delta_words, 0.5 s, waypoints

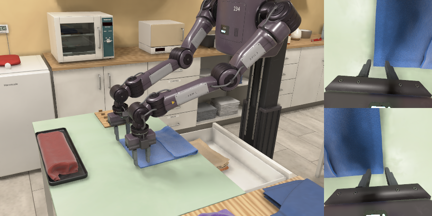R -164 656 1267, 5 100 3, -90 6 -44, 40. L -65 658 1066, 5 100 3, 89 -6 45, 40. Base. Camera 1482, 1 38 93, 100 -2 0

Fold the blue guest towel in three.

R left 2 down 13 near 1 tipaway 0 L left 2 down 12 tipaway 0 B500500500
